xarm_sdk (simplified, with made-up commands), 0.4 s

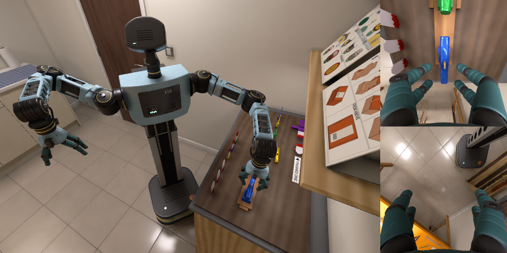R 224 -431 1196, 0 0 -100, 0 100 0, 112, tips 19 -66 131, 19 66 131, -19 66 131, -19 -66 131. L 544 260 1035, 1 -1 -100, 76 65 0, 44, tips 19 31 130, 19 -30 131, -19 -30 131, -19 30 130. Base. Camera 832 -119 1725, -71 26 -66, 37 93 -3
right.set_servo_cartesian([224.3, -431.0, 1195.7, 179.9, -0.1, -180.0])
right.set_gripper_position(850)
right.move_thumb(18.6, -65.9, 131.1)
right.move_index(18.6, 65.7, 131.2)
right.move_middle(-18.6, 65.7, 131.2)
right.move_ring(-18.6, -65.7, 131.2)
left.set_servo_cartesian([544.2, 259.8, 1034.6, 179.7, 0.7, 130.6])
left.set_gripper_position(338)
left.move_thumb(18.5, 30.9, 130.4)
left.move_index(18.6, -29.7, 130.7)
left.move_middle(-18.6, -29.8, 130.8)
left.move_ring(-18.6, 29.6, 130.5)
base.move(0.0, 0.0, 0.0)

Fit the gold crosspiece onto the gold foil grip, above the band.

right.set_servo_cartesian([224.4, -430.6, 1195.9, 179.9, 0.0, -180.0])
right.move_thumb(18.6, -65.8, 131.2)
left.set_servo_cartesian([463.9, 306.8, 1056.3, 180.1, 0.1, 131.1])
left.set_gripper_position(365)
left.move_thumb(18.5, 32.0, 130.9)
left.move_index(18.6, -33.2, 130.5)
left.move_middle(-18.6, -31.9, 130.7)
left.move_ring(-18.6, 32.3, 131.4)
base.move(-0.1, 0.0, 0.0)
